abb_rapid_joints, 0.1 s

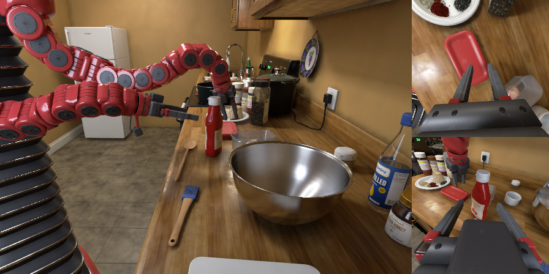R joints -25 13 -23 17 3 -16 -39, 487 474 159, 28 92 -29, 96 -29 0, 80. L joints 66 22 -12 14 -29 -35 -120, 448 735 87, -3 41 -91, 89 43 17, 34. Torso joints 737. Camera 1067 -11 374, -67 65 -37, 70 72 0
T_ROB_R: MoveAbsJ [-24.6,13.0,-23.2,16.8,3.2,-16.4,-39.3], vmax, fine, tool0;
T_ROB_R: g_MoveTo 79.9;
T_ROB_L: MoveAbsJ [66.1,21.6,-12.0,14.2,-28.9,-34.6,-119.6], vmax, fine, tool0;
T_ROB_L: g_MoveTo 34.3;
Set_torso [737.3];

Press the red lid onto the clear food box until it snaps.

T_ROB_L: MoveAbsJ [62.5,19.8,-9.7,17.0,-34.7,-36.9,-114.1], vmax, fine, tool0;
